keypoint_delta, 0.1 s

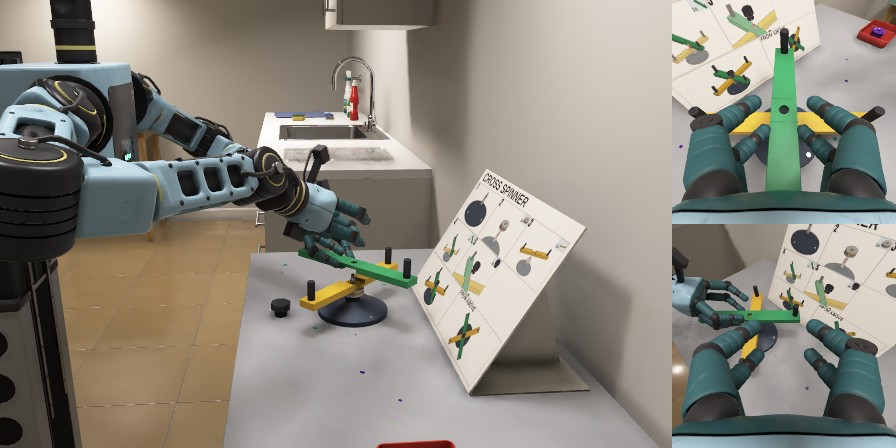R 15 272 895, 55 51 66, 77 0 -64, 46, tips 19 -31 131, 19 31 131, -19 32 131, -19 -31 131. L 20 382 1082, 66 51 -55, -64 1 -77, 46, tips 19 31 131, 19 -31 131, -19 -23 131, -19 23 131. Base. Camera 502, 0 29 96, 100 -1 0

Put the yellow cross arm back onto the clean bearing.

R501500500497499502504499497t500500500i500500500m500500500r500500500 L498513497502499504497499497t500500500i500500500m500514496r500486496 B500500500
